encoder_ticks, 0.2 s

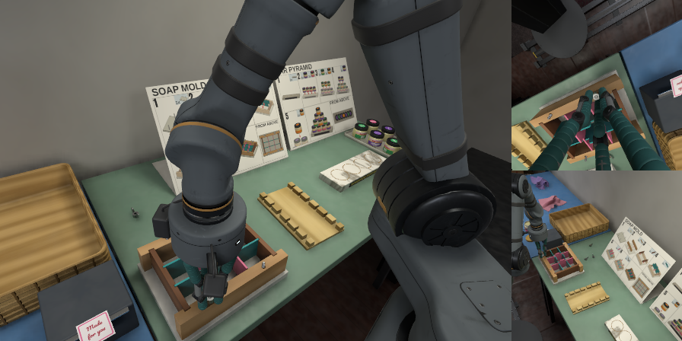R joints 41 -83 22 133 -8 29 28, 382 78 87, 1 0 -100, -12 99 0, 15. Torso joints 728. Base. Camera 163 255 539, 52 -64 -57, -74 -67 8
2515,1105,2297,3561,1962,2375,2367,15,728,0,0,2048

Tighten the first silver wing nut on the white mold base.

2529,1092,2301,3557,1962,2374,2703,0,728,0,0,2048
